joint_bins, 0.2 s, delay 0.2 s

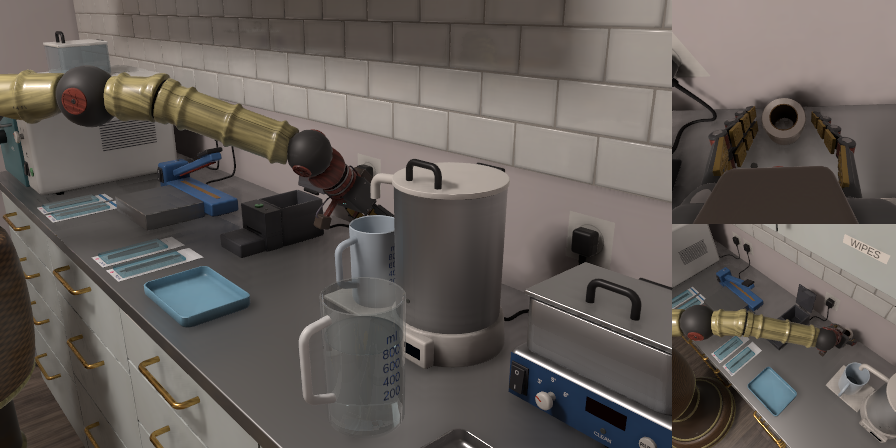R joints 91 61 18 31 46 45 -73, 159 -971 46, 50 -50 -71, -70 -71 1, 88. Torso joints 191. Camera -1098 -1046 519, 93 14 -34, 14 -99 -4

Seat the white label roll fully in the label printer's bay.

128 129 127 128 127 128 129 117 128
